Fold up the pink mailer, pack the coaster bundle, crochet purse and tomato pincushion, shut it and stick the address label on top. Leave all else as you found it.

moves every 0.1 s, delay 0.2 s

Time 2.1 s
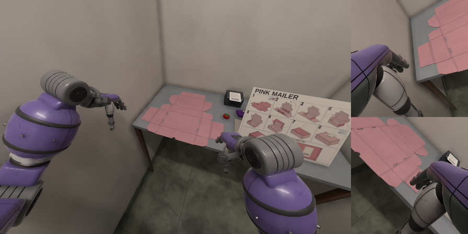C545 R547605303500600500507500600096t515488623i521606624m504606625r487607622e566611232 L443589338500600500494500400096t515512623i521394624m504394625r487393622e407585263 E504544

hold
L511499503501500500500
L527497508503500500500
L537495512504500500500
L540495513504500500500
L539495512504500500500
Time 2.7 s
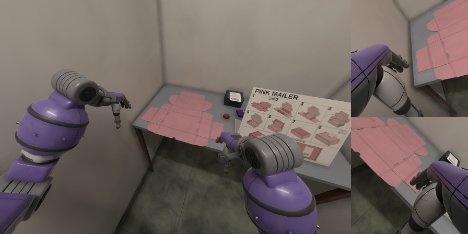C545 R547605303500600500507500600096t515488623i521606624m504606625r487607622e566611232 L450588340500600503494503400096t515512623i521394624m504394625r487393622e410585266 E504544

L539495511504500499500
L534496510503500499500
L526497508503500500500
L515498505
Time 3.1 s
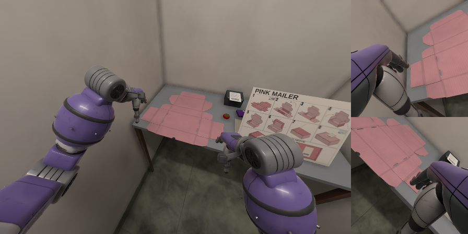C545 R547605303500600500507500600096t515488623i521606624m504606625r487607622e566611232 L468586345501600508494508401096t515512623i521394624m504394625r488393622e422586275 E504544

L506500502
hold
hold
hold
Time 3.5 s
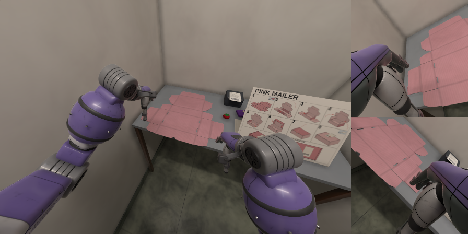C545 R547605303500600500507500600096t515488623i521606624m504606625r487607622e566611232 L473585347500599510494510401096t515512623i521394624m504394625r488393622e427586278 E504544

B502502495
B507507481
B514514463
B519520448
B522523440
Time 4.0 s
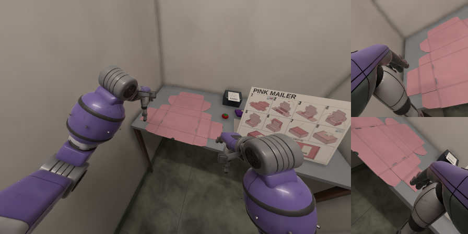C544 R547605303500600500507500600096t515488623i521606624m504606625r487607622e565611233 L473585347500599511494511401096t515512623i521394624m504394625r487393622e426586279 E504544

B523522440
B521520446
B516516458
L501499499 B509510474
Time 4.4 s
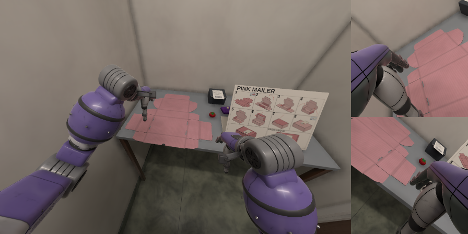C545 R547605303500600500507500600096t515488623i521606624m504606625r487607622e566611232 L473585347501599510494510401096t515512623i521394624m504394625r487393622e427586278 E504544

hold
hold
hold
hold
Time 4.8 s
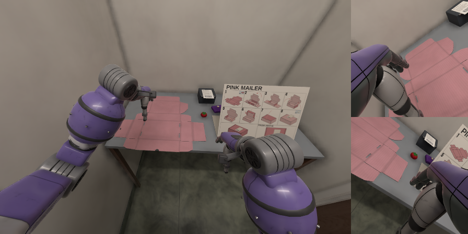C545 R547605303500600500507500600096t515488623i521606624m504606625r487607622e566611232 L473586347500599510494510401096t515512623i521394624m504394625r487393622e428586278 E504544

hold
hold
hold
hold
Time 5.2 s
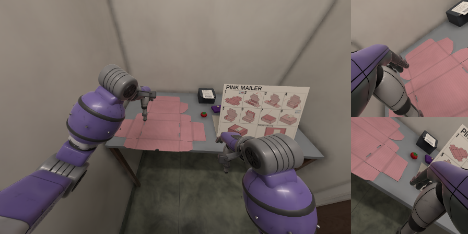C545 R547605303500600500507500600096t515488623i521606624m504606625r487607622e566611232 L473585347501599510494510401096t515512623i521394624m504394625r487393622e427586278 E504544

R500505500e499504500 L500506500e503507500
R500515500499500500500e498513500 L500515500499500500500e506518500
R500528498497500500500e497521498 L500522500e508528501
R500537496496500500500e498525493 L500525500e508531501
R499540495495500501500e499525490 L500525500e506530500
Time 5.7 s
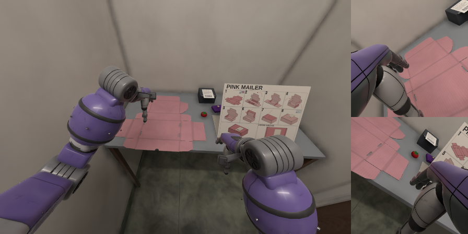C544 R547606302500600499506501600096t515488623i521606624m504606625r487607622e565611231 L473586346501600510494510401096t515512623i521394624m504394625r487393622e428587277 E504544

R499534495496500501500e500522493 L500521500e506526502
R500530496497500500500e500522495 L500519500e506525502
R500527497497500500500e500521497 L500517500e506524503
R500523497e499521500 L500514500e507523504
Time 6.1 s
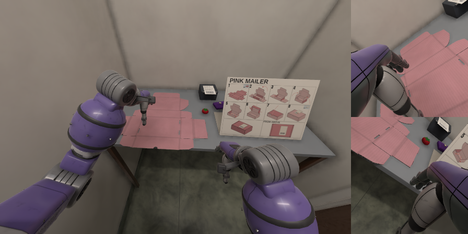C545 R546612296499600492506508599096t515488623i521606624m504606625r487607622e564611224 L473587343501600509494509401096t515512623i521394624m504394625r487393622e431590274 E504544

R500514498499500500500e499517504 L500507500501500500500e507517506
Le506509503
hold
L500500501
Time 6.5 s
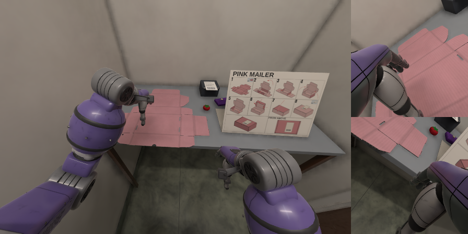C545 R546613293499599489506511599096t515488623i521606624m504606625r487607622e564611221 L473584340501599510494510401096t515512623i521394624m504394625r487393622e433591273 E504544

hold
hold
R500500500 Le504502499
Le512506498
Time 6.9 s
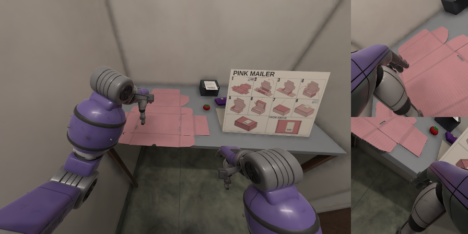C545 R546612293499599489506511599096t515488623i521606624m504606625r487607622e564611222 L473584341501599510494511401096t515512623i521394624m504394625r487393622e434591273 E504544

Le519509497
hold
hold
hold
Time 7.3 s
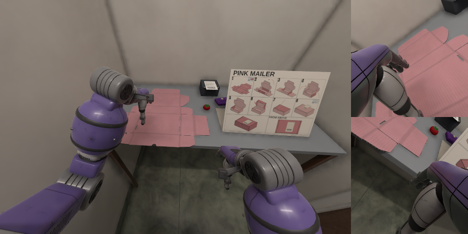C545 R546612292499599489506511599096t515488623i521606624m504606625r487607622e564611222 L473584341501599510494510401096t515512623i521394624m504394625r487393622e439593273 E504544

hold
R497498520499500500500e510495524 L487506508497500501500
R494495541498500500500e511491547 L474512517495500503500
R494494550498500500500e510487553 L468515523494500503500
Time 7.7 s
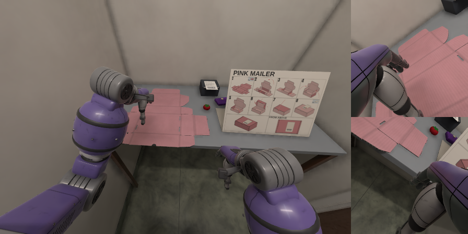C545 R546612293499599489506511599096t515488623i521606624m504606625r487607622e564611222 L472584341500600510493510401096t515512623i521394624m504394625r488393622e440594273 E504544

R494495548498500500500e504486547 L468515522494500503500
R494494548e503483545 L468514520494500503500
R493494547499500501500e503481542 L470514520495500503500
R494494548499500501500e500479541 L469514521495500503500
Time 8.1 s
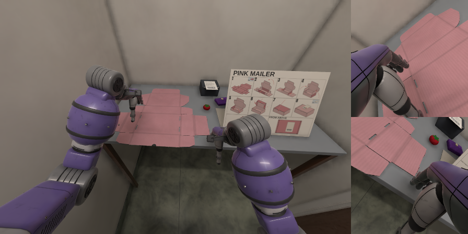C545 R544610314500599485507515599096t515488623i521606624m504606625r487607622e568606243 L458590350496600500493500400096t515512623i521394624m504394625r488393622e434590274 E504544

R494494549498500501500e501475540 L469514521494500503500
R493494549e499473538 L468514521494500503500
R494494549499500500500e499470536 L468515521494500503500
R493494547e500467535 L469515520495500503500
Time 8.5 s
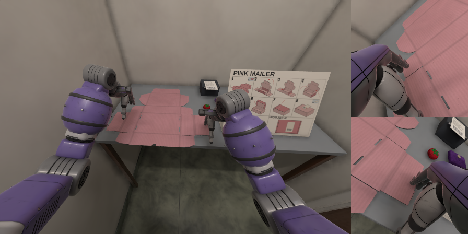C545 R541607335499598482506518598096t515488623i521606624m504606625r487607622e569596261 L444596359491599491493490401096t515512623i521394624m504394625r487393622e430585278 E504544

R493495547499500500500e497465533 L471515520495500503500
R495501541e495468527 L476519516496500503500
R496508534500500501500e493476518 L482523512498500502500
R498516520e494491507 L491523506499500501500
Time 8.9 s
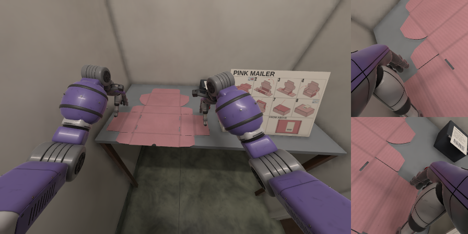C545 R538605356499598479506521598096t515488623i521606624m504606625r487607622e567581278 L431603367487597482494481402096t515512623i521394624m504394625r487393622e428577283 E504544

R498521506 L498520502
R499515500 L500512500
hold
hold
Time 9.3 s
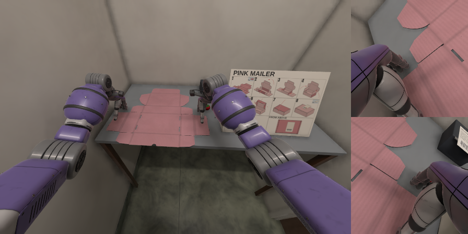C545 R537612363499598478506522597096t515488623i521606624m504606625r487607622e565576282 L427612369486597479494478403096t515512623i521394624m504394625r488393622e428576284 E504544

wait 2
R500502500 L501502500
R501504501 L501504501
R501506501 L501505501
R501506501 L501505501
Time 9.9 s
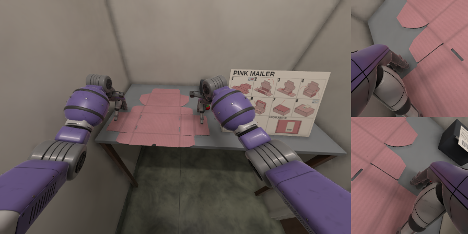C545 R537612363498598479506521598096t515488623i521606624m504606625r487607622e565577282 L427613369486597480494479402096t515512623i521394624m504394625r487393622e428577284 E504544

R500505501 L501505501
R500505500 L500505501
R500506500 L500506500
R500506500 L500506499
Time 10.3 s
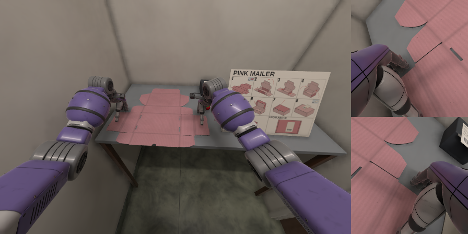C545 R538615363498598479506521598096t515488623i521606624m504606625r487607622e565577281 L428615370486597480494479402096t515512623i521394624m504394625r487393622e429577284 E504544

R500500500 L500500500
hold
hold
L500500499
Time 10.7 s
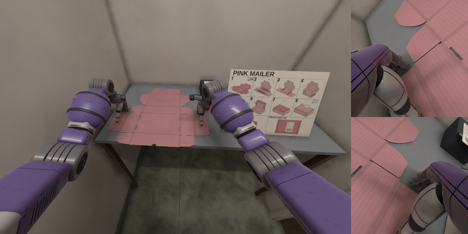C544 R537616364499598480506520598096t515488623i521606624m504606625r487607622e564578281 L428616370486597481494480402096t515512623i521394624m504393625r487393622e429578284 E504544

hold
hold
R500500499 L500500499
R500501496500499500500 L500502496
R500502491 L499503491
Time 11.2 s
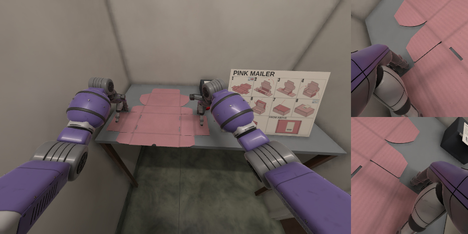C545 R537616363498598479506521598096t515488623i521606624m504606625r487607622e564577281 L428616370486597480494479402096t515512623i521394624m504393625r487393622e429577284 E504544

R499502480 L499503479
R498502470 L498503469
R498501465 L497502465m500503501
R498501464m500498501 L497502464
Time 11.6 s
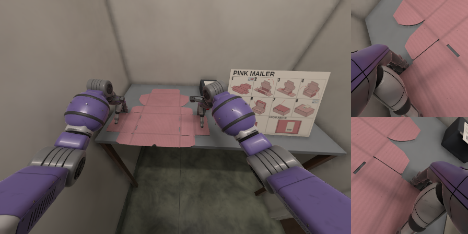C545 R537616359499598480505520598096t515488623i521606624m504608625r487607622e567581278 L428616366486597481494480402096t515512623i521394624m504392625r488393622e427581280 E504544

R498501465 L498502465
R498502467m500497501 L498502467m501502501
R498502473 L498502473i500501501
R499502481 L498502480
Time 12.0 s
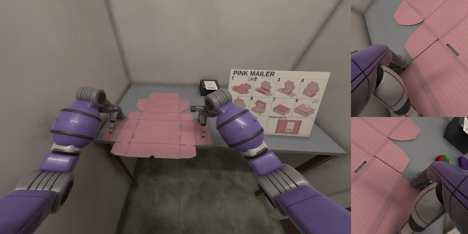C545 R536616344499598481505519598096t515488623i521606624m504608625r487607622e572589269 L427616351486597482494481402096t515512623i521393624m504393625r487393622e420589268 E504544

R499502490 L499502489m500503500
hold
Rm500498500
hold
